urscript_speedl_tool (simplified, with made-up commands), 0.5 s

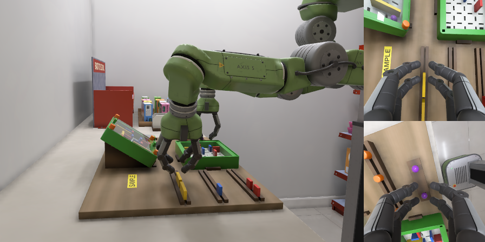R 99 225 1146, 0 100 0, 99 0 -11, 23, tips 18 -20 147, 18 19 146, -18 19 147, -18 -19 147. L -7 210 710, -7 91 42, 99 0 16, 15, tips 18 16 147, 18 -15 147, -18 -16 147, -18 15 147. Base. Camera 277, 0 15 99, 100 -2 0

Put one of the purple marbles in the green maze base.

right: speedl(in_tool([0.000, 0.000, 0.026, 0.00, 0.00, 0.00]), a=5)
right: rq_move(208)
right: set_thumb([0.000, 0.000, 0.000])
right: set_index([0.000, 0.000, 0.000])
right: set_middle([0.000, 0.000, 0.000])
right: set_ring([0.000, 0.000, 0.000])
left: speedl(in_tool([0.001, 0.000, 0.000, 0.00, 0.00, 0.00]), a=5)
left: rq_move(225)
left: set_thumb([0.000, 0.000, 0.000])
left: set_index([0.000, 0.000, 0.000])
left: set_middle([0.000, 0.000, 0.000])
left: set_ring([0.000, 0.000, 0.000])
set_base([0.000, 0.000, 0.000])
